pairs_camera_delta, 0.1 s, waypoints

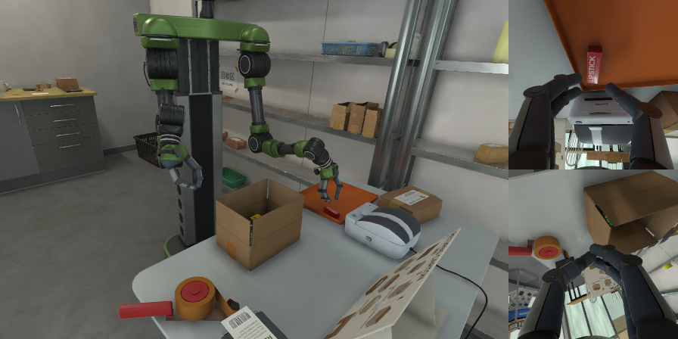R -192 50 918, 54 83 16, 68 -54 50, 0, tips 0 -4 145, 12 4 146, -12 6 146. L 340 123 1247, 13 99 9, 87 -16 47, 33, tips 0 26 145, 12 -24 146, -12 -25 146. Base. Camera 666, 4 -92 -39

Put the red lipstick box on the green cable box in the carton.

R: position x=+0 y=+0 z=+0 thumb thumb_x=+0 thumb_y=+1 thumb_z=+0 index index_x=+0 index_y=-2 index_z=-1 middle middle_x=+0 middle_y=+0 middle_z=+0 | L: position x=-5 y=+20 z=+9 rotation rx=-0.2 ry=-0.2 rz=-0.2 thumb thumb_x=+0 thumb_y=+0 thumb_z=+0 index index_x=+0 index_y=+1 index_z=+0 middle middle_x=+0 middle_y=+0 middle_z=+0 | base forward=+0 left=-1 turn_left=+0.0
